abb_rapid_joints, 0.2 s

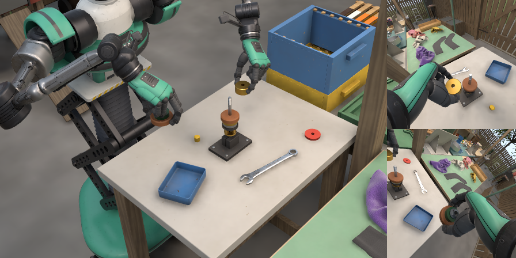R joints 91 57 -57 108 -99 84 -157, 517 -187 1117, -1 0 -100, 90 43 0, 50, tips 15 13 125, 24 78 125, 6 78 126, -10 43 56, -22 42 51. L joints 123 70 -113 119 90 -44 50, 495 150 1020, -7 -42 -90, -99 17 0, 26, tips 15 -18 124, 15 -73 126, 6 -44 63, -10 -42 57, -22 -41 52. Torso joints 241. Base. Camera 1348 -825 1941, -57 51 -64, 70 71 -6
T_ROB_R: MoveAbsJ [91.3,57.3,-56.7,107.9,-98.9,83.8,-157.4], vmax, fine, tool0;
T_ROB_R: g_MoveTo 50.0;
T_ROB_R: Set_thumb [15.5,12.6,124.6];
T_ROB_R: Set_index [23.8,77.6,125.5];
T_ROB_R: Set_middle [6.3,77.7,125.7];
T_ROB_R: Set_ring [-9.9,43.4,55.5];
T_ROB_R: Set_little [-22.1,41.6,51.1];
T_ROB_L: MoveAbsJ [122.7,69.7,-112.6,119.3,89.9,-43.8,50.2], vmax, fine, tool0;
T_ROB_L: g_MoveTo 25.7;
T_ROB_L: Set_thumb [14.7,-17.9,124.4];
T_ROB_L: Set_index [15.4,-72.8,125.6];
T_ROB_L: Set_middle [6.2,-44.5,63.0];
T_ROB_L: Set_ring [-10.3,-41.5,56.8];
T_ROB_L: Set_little [-21.7,-41.0,51.7];
Set_torso [240.9];
Set_base [0.0,0.0,0.0];

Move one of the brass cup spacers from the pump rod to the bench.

T_ROB_R: MoveAbsJ [91.3,57.3,-56.7,108.0,-98.9,83.9,-157.3], vmax, fine, tool0;
T_ROB_R: g_MoveTo 35.1;
T_ROB_R: Set_thumb [16.4,31.5,121.7];
T_ROB_R: Set_index [22.9,68.9,124.4];
T_ROB_R: Set_middle [6.2,67.1,123.4];
T_ROB_R: Set_ring [-10.0,43.6,55.3];
T_ROB_R: Set_little [-21.8,41.6,51.1];
T_ROB_L: MoveAbsJ [119.0,73.0,-116.8,119.2,87.0,-38.2,46.3], vmax, fine, tool0;
T_ROB_L: g_MoveTo 11.0;
T_ROB_L: Set_thumb [16.0,-35.5,121.2];
T_ROB_L: Set_index [16.6,-56.0,122.1];
T_ROB_L: Set_middle [6.2,-44.5,62.9];
T_ROB_L: Set_ring [-10.5,-41.7,56.6];
T_ROB_L: Set_little [-21.6,-41.9,50.8];
Set_base [0.1,-0.1,0.0];
